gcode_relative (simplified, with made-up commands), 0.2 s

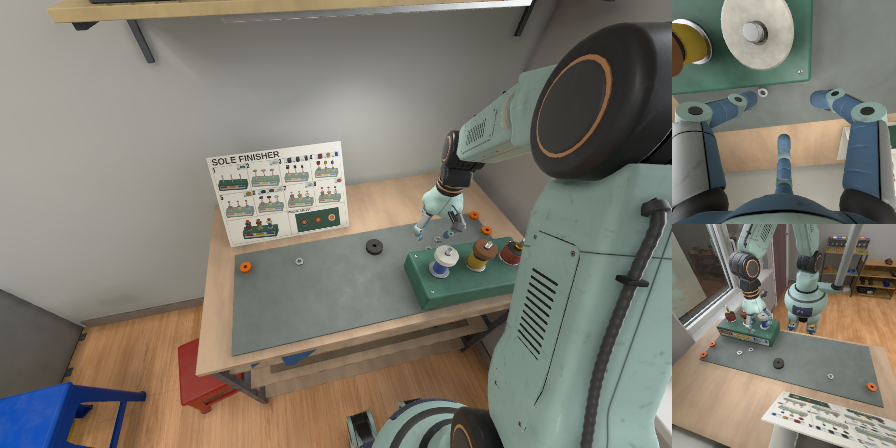R 434 -155 981, -1 0 -100, 61 79 0, 67, tips 0 -42 144, 36 21 144, -36 21 144. Base. Camera 47 194 1534, 63 -13 -76, -21 -98 0

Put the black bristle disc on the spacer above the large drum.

G91 G1 X23.9 Y33.7 Z-21.7 A-0.2 B-0.1 C0.2 S66.9
